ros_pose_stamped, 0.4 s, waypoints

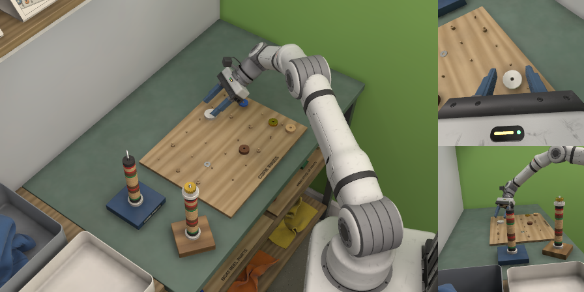R 521 -535 858, 63 44 -64, 57 -82 0, 53. Base. Camera 242 740 2175, 13 -64 -76, -98 -20 0
pose: {position: {x: 0.5213, y: -0.5354, z: 0.8577}, orientation: {x: -0.864, y: -0.273, z: -0.404, w: 0.125}}
gripper: {position: 0.0531}
base: {forward: 0.0000, left: 0.0000, turn_left: 0.000}

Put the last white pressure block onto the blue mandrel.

pose: {position: {x: 0.5212, y: -0.5355, z: 0.8291}, orientation: {x: -0.864, y: -0.273, z: -0.403, w: 0.124}}
